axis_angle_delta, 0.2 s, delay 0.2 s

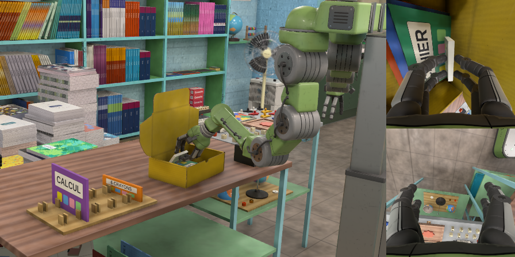R 276 -784 162, 0 0 -100, 0 100 0, 126, tips 18 -74 147, 18 74 147, -18 74 147, -18 -74 147. L 616 -24 77, 69 -3 -72, 72 -3 69, 13, tips 18 14 147, 18 -15 147, -18 -15 147, -18 14 147. Base. Camera -445 1568 675, 52 -82 -25, -84 -55 4

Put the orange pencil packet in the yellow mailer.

right position: 0.0 0.0 0.0; rotation: -1.00 -0.05 -0.08 0.1
left position: 0.0 0.0 -0.2; rotation: 0.06 1.00 0.00 2.1; gripper: 2.1; thumb: 0.0 0.5 0.0; index: 0.0 -0.6 0.0; middle: 0.0 -0.4 0.0; ring: 0.0 0.5 0.0
base: 0.0 0.0 0.0
